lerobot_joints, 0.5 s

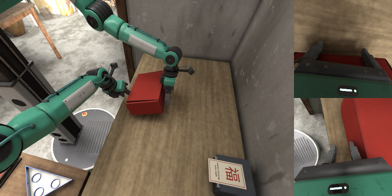R joints 29 28 -84 97 11 -52 0, 436 -16 54, 39 32 -86, 92 -16 36, 36. L joints 38 -10 -24 38 21 -72 11, 651 -16 53, -2 -24 -97, -14 -96 24, 110. Torso joints 903. Base. Camera 596 -500 633, -7 62 -78, 100 7 -3
{"right_j1.pos": 29.0, "right_j2.pos": 27.9, "right_j3.pos": -84.4, "right_j4.pos": 97.4, "right_j5.pos": 10.7, "right_j6.pos": -51.8, "right_j7.pos": 0.4, "right_grip.pos": 33, "left_j1.pos": 37.8, "left_j2.pos": -10.0, "left_j3.pos": -24.0, "left_j4.pos": 37.9, "left_j5.pos": 21.4, "left_j6.pos": -72.3, "left_j7.pos": 10.9, "left_grip.pos": 100, "t1.pos": 902.8, "forward.pos": 0.0, "left.pos": 0.0, "turn_left.pos": 0.0}

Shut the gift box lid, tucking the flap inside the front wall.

{"right_j1.pos": 31.0, "right_j2.pos": 28.4, "right_j3.pos": -85.5, "right_j4.pos": 96.3, "right_j5.pos": 16.6, "right_j6.pos": -50.5, "right_j7.pos": -0.7, "right_grip.pos": 36, "left_j1.pos": 38.0, "left_j2.pos": -12.6, "left_j3.pos": -28.9, "left_j4.pos": 32.0, "left_j5.pos": 14.8, "left_j6.pos": -69.2, "left_j7.pos": 15.5, "left_grip.pos": 100, "t1.pos": 904.1, "forward.pos": 0.1, "left.pos": 0.0, "turn_left.pos": 0.0}
